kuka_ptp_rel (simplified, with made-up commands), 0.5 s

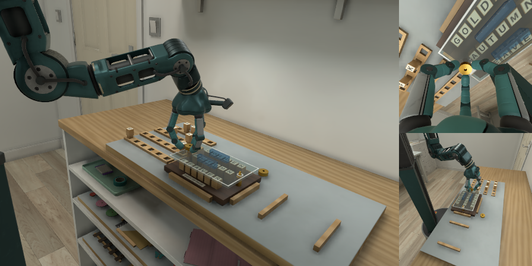R joints 63 7 99 25 -74 141, 295 -330 84, -1 0 -100, -91 41 1, 28, tips 0 -22 152, 19 11 151, -20 11 153. Torso joints 829. Base. Camera -396 -437 402, 92 11 -37, 14 -99 6

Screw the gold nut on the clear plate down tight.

PTP_REL {A1 2.65, A2 11.14, A3 -15.74, A4 13.10, A5 -31.62, A6 -50.55}
GRIP(19.7)
SET_thumb({thumb_x 0.0, thumb_y 3.6, thumb_z 0.0})
SET_index({index_x -3.5, index_y -1.4, index_z 0.4})
SET_middle({middle_x 4.9, middle_y -2.8, middle_z -0.4})
